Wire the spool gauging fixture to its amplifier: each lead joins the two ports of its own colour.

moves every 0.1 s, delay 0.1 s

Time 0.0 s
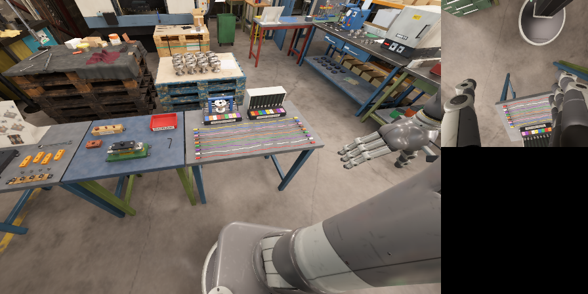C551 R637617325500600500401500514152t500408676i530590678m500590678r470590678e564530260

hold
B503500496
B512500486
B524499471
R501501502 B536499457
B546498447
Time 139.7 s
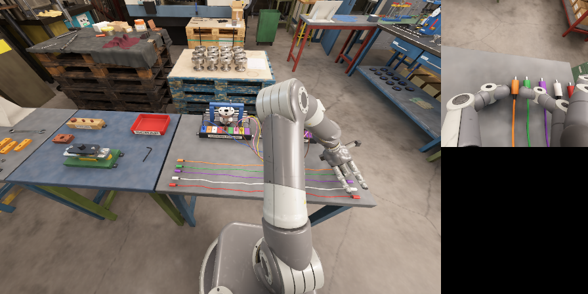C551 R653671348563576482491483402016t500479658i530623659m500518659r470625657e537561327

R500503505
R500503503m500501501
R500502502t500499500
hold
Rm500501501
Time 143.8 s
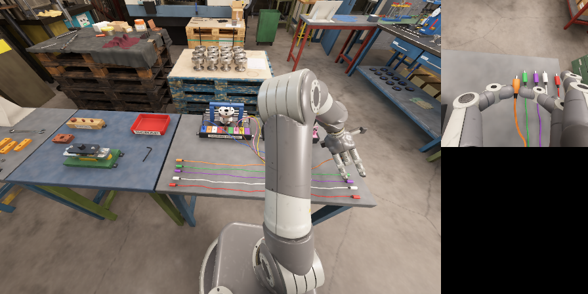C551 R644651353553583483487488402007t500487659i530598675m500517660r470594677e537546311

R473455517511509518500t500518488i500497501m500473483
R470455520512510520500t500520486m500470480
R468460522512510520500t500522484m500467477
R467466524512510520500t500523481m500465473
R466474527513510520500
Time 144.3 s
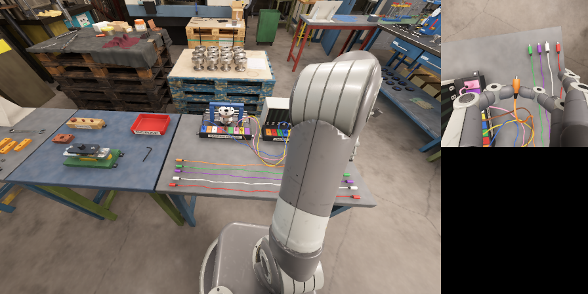C551 R627628364520598497471503404007t500487659i530595676m500517660r470594677e545538299

R465482530513510521500
R464488531513510521500
R462493533512510520500
R461496534513509520500
R461497534513510520500
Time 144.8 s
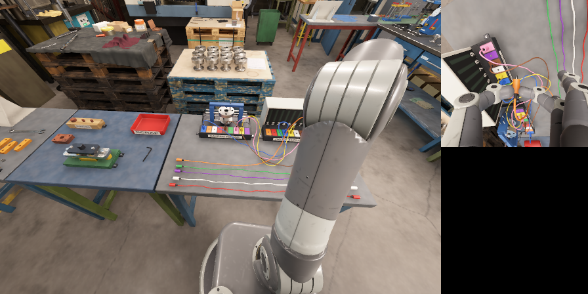C551 R606620382485597519451510414007t500487659i530595676m500517660r470594677e548538298

R462496533513510520500
R462496533513510520500
R461498533513510520500
R461501533513510520500
R464511531513509519500
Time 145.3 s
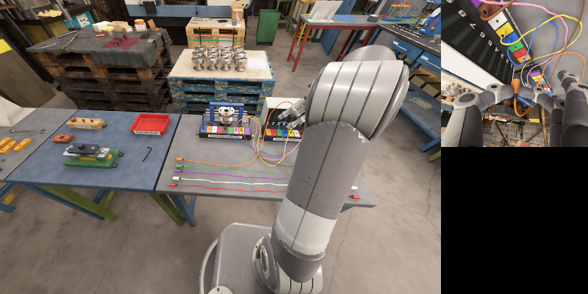C551 R586618399461581543434508425007t500487659i530595676m500517660r470594677e548538298

R469529526511508516500
R478546518507506511500
R489557508504503505500
R498555498502497502500
R501547491501489501500
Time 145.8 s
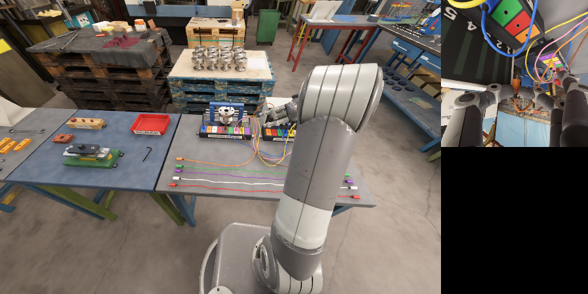C551 R572638411449562560425502434007t500487659i530595676m500517660r470594677e550545309

R501534489500485500500
R501519490500486500500
R500509492500489500500
R500505494499493500500
R499503498499496500500t500521484i500498501m500468478r500498500
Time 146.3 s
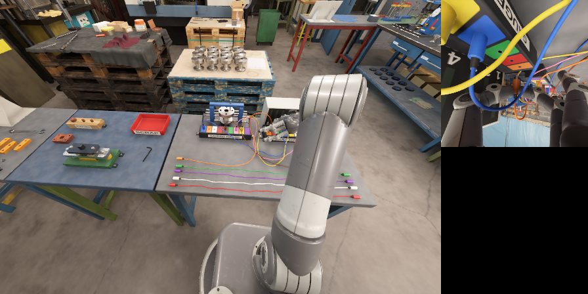C551 R572651406436561547442502419007t500487659i530595676m500517660r470594677e558552317

Rt500518486i500493503m500473482r500494502
Rt500515489i500492503m500477486r500493503
Rt500512491i500495502m500482490r500496502
Ri500501499r500501500
R500500500i500504498r500504498
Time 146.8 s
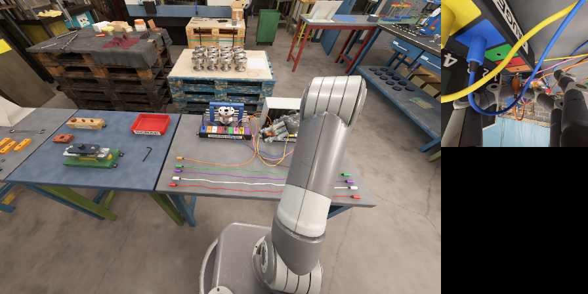C551 R572651405435562545444501417007t500487659i530588679m500517660r470588679e558553317

R500502499i500505498r500505498
R499505499501500500500
R499506499
R500506499
R500505499i500502499m500481490r500501499
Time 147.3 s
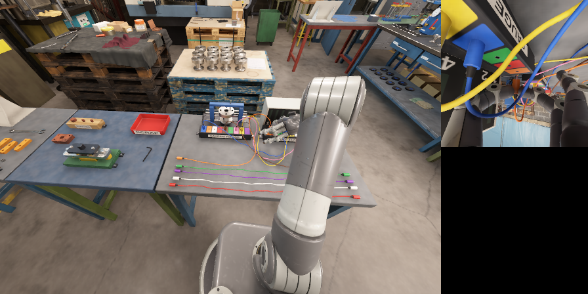C551 R571653405435561545444502417007t500487659i530593677m500517660r470593677e558553318

R500505500
R500505500
R500504500
R500503500t500514490m500479487r500501500
R500504499t500517489m500475485
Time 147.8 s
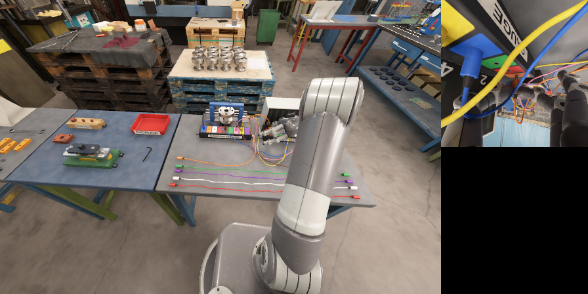C551 R571655405436561546444502417007t500487659i530594676m500517660r470594676e559554319

R501505499t500519487m500472482
Rt500521484m500469478
Rt500523483m500466475
Rt500524481m500464473
hold
